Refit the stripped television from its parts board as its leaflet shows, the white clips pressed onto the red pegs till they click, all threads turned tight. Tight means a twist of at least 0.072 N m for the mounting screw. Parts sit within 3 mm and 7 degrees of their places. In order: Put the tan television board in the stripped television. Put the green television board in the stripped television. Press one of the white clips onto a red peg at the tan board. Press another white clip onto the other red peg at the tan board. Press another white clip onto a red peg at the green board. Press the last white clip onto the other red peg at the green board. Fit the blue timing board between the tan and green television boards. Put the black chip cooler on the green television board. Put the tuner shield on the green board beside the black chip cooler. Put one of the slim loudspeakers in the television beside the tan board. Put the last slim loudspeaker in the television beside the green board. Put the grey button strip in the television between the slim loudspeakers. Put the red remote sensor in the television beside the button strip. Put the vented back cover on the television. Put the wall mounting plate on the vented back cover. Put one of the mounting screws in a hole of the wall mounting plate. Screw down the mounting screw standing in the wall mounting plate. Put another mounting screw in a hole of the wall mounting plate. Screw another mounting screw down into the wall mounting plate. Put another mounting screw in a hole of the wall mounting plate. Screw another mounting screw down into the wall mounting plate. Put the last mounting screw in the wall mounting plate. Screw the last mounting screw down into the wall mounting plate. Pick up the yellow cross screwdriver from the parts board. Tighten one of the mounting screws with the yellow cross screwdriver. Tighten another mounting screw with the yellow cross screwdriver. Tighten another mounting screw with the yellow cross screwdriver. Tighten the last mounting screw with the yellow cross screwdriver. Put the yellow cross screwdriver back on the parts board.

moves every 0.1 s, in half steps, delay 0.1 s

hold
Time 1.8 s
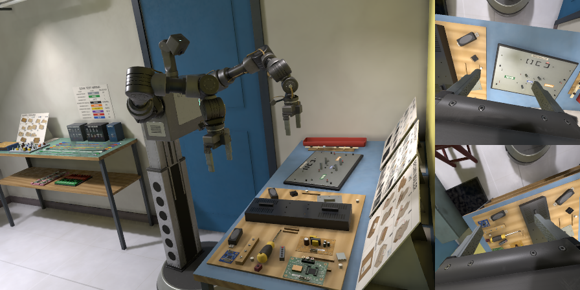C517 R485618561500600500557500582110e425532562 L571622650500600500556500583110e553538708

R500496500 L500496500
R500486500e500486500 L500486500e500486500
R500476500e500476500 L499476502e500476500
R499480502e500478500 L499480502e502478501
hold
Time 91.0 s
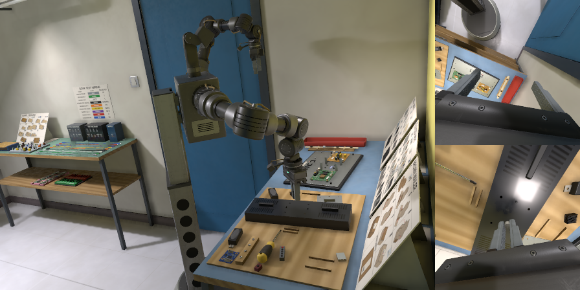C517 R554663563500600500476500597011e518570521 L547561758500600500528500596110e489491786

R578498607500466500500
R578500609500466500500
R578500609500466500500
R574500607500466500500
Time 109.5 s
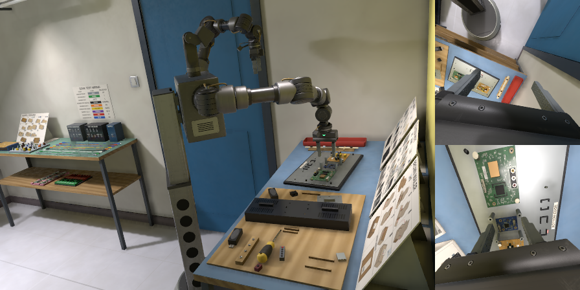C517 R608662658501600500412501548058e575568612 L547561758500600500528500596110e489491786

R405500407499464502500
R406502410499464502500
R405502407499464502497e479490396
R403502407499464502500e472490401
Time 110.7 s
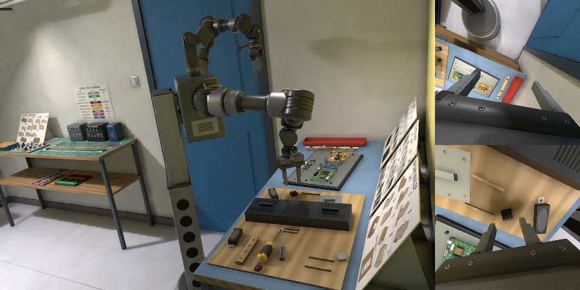C517 R557671610500600500402500483050e560572556 L547561758500600500528500596110e489491786

R500516500
hold
hold
hold
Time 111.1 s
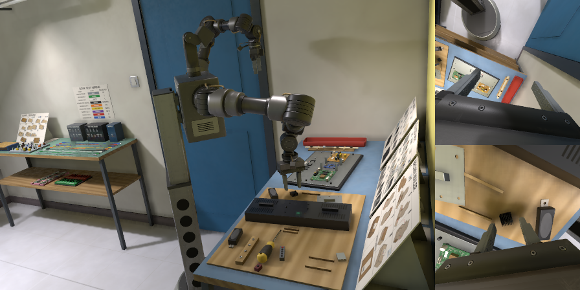C517 R557675609500600500402500483050e560575557 L547561758500600500528500596110e489491786

R500500500500498500500
hold
hold
hold
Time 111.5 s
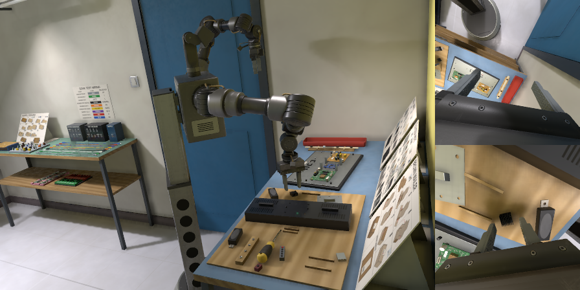C517 R557675609500600500402500482050e560575557 L547561758500600500528500596110e489491786

R503514499500500500488
R504530500500500500486
R503534499
R503526499
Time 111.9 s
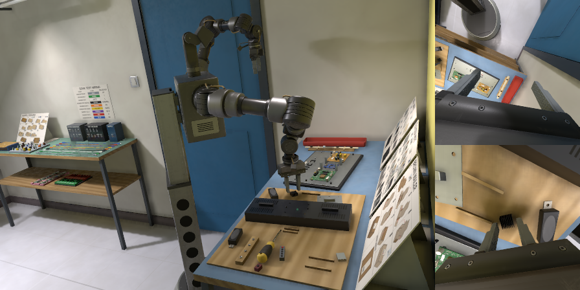C517 R558679609500600500402500482036e560577557 L547561758500600500528500596110e489491786

R500514500
hold
hold
R500500500500500500480
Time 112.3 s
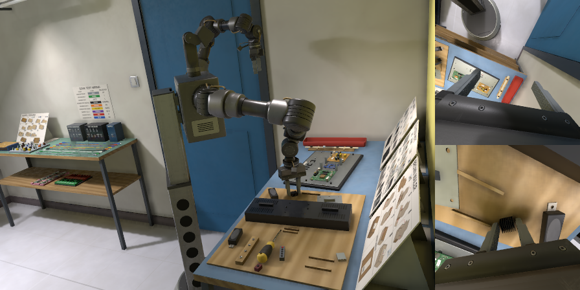C517 R558682609500600500402500482036e560580557 L547561758500600500528500596110e489491786

hold
hold
hold
hold
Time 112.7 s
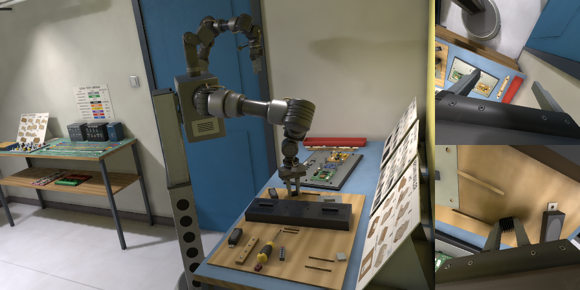C517 R558682609500600500402500482027e560580557 L547561758500600500528500596110e489491786

hold
R500486500
R500464500e504468500
R503430503
R511408509500506500500
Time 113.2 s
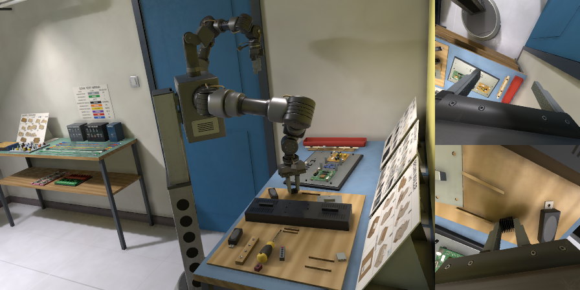C517 R558677609500600500402500482027e560577557 L547561758500600500528500596110e489491786

R542418535502522496500
R572444561501536494500
R594474577501546494500
R604490583503550493500e538492584
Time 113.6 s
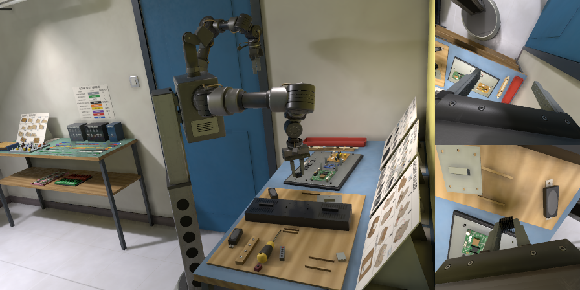C517 R568662618503600501400503499027e564566561 L547561758500600500528500596110e489491786

R605498586506552492500e534500584
R603500585506552492500e533502586
R598502581506550492500
R593510578507546490500
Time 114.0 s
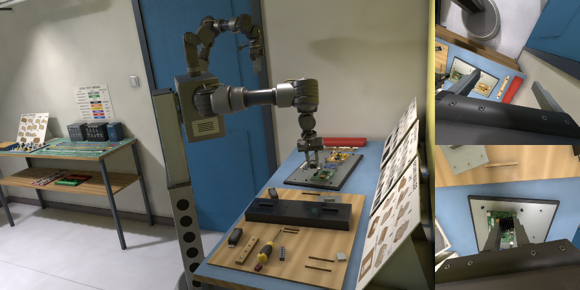C517 R590662635508600501407507536027e571565579 L547561758500600500528500596110e489491786

R572536561506536492500
R547558537504522495500
R522554516503510497500
R506536502
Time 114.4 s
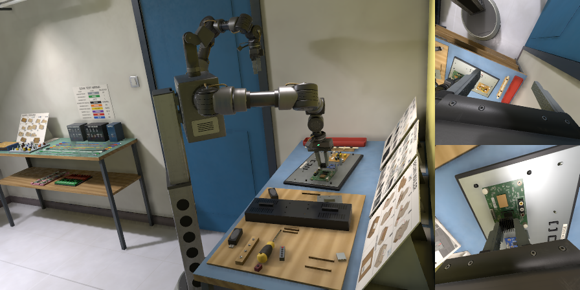C517 R603670646512599502418509556027e574572593 L547561758500600500528500596110e489491786

R499520497
hold
hold
hold
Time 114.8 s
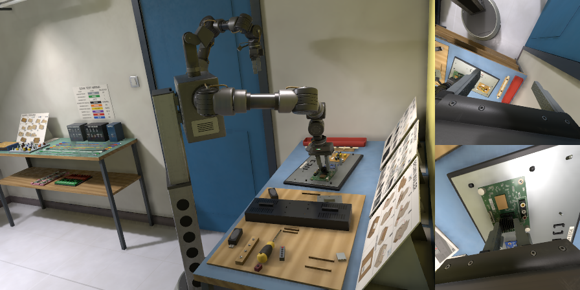C517 R603673646513599503418509557027e574576594 L547561758500600500528500596110e489491786

R500502500
hold
hold
hold
